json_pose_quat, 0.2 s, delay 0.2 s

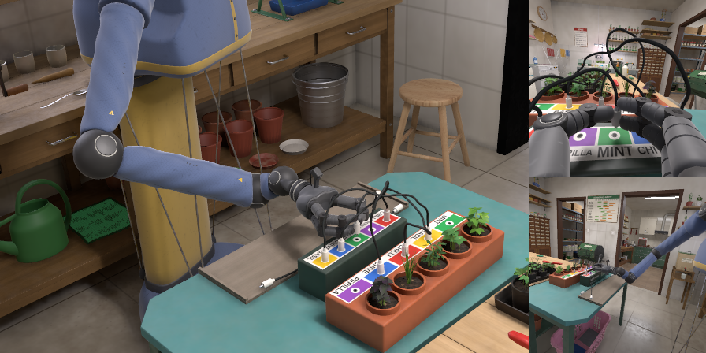R 822 -457 911, 94 -34 -4, -34 -94 0, 5, tips 0 -17 158, 15 8 161, -15 13 160. Base. Camera 1501 -1843 1878, -49 73 -47, 85 52 -7
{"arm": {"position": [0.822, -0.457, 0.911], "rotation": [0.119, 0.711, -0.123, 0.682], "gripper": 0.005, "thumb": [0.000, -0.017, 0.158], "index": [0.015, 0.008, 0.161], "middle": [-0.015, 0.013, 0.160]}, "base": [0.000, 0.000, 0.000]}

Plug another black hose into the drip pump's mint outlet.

{"arm": {"position": [0.824, -0.456, 0.902], "rotation": [0.122, 0.715, -0.121, 0.678], "gripper": 0.000, "thumb": [0.000, -0.011, 0.155], "index": [0.015, 0.002, 0.157], "middle": [-0.015, 0.008, 0.158]}}
